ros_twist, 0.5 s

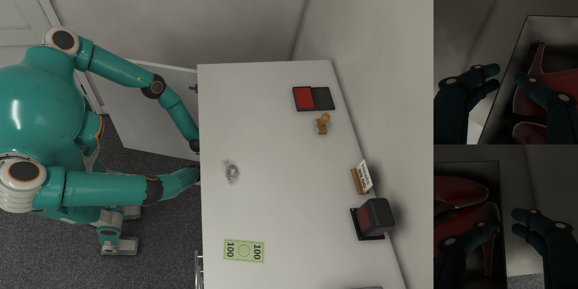R 614 -49 557, 66 -8 -74, -5 -100 7, 15, tips 0 -17 145, 12 15 146, -12 15 147. L 620 221 552, 61 44 -67, 30 -90 -32, 18, tips 0 20 145, 12 -15 147, -12 -16 147. Camera 511 -582 1846, 3 52 -85, 100 -5 1

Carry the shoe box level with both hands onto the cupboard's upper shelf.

right_twist: {linear: {x: -0.123, y: -0.001, z: 0.063}, angular: {x: 0.00, y: 0.00, z: 0.00}}
right_gripper: {position: 0.015}
right_thumb: {thumb_x: 0.000, thumb_y: 0.000, thumb_z: 0.000}
right_index: {index_x: 0.000, index_y: 0.000, index_z: 0.000}
right_middle: {middle_x: 0.000, middle_y: 0.000, middle_z: 0.000}
left_twist: {linear: {x: -0.122, y: -0.001, z: 0.064}, angular: {x: 0.00, y: 0.00, z: 0.00}}
left_gripper: {position: 0.015}
left_thumb: {thumb_x: 0.000, thumb_y: -0.009, thumb_z: -0.003}
left_index: {index_x: 0.000, index_y: 0.000, index_z: 0.000}
left_middle: {middle_x: 0.000, middle_y: 0.000, middle_z: 0.000}
